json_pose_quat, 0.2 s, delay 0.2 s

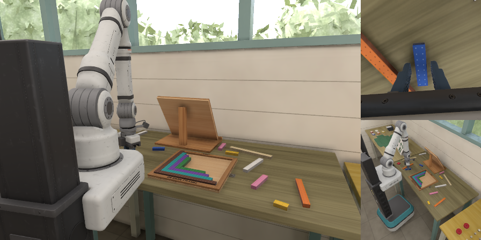R 367 37 23, 0 0 -100, -56 -83 0, 34. Base. Camera -539 -412 440, 94 23 -24, 23 -97 -2
{"arm": {"position": [0.367, 0.037, 0.023], "rotation": [0.000, 0.957, -0.290, 0.000], "gripper": 0.034}, "base": [0.000, 0.000, 0.000]}

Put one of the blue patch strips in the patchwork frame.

{"arm": {"position": [0.366, 0.036, 0.022], "rotation": [0.001, 0.957, -0.290, 0.001], "gripper": 0.001}}
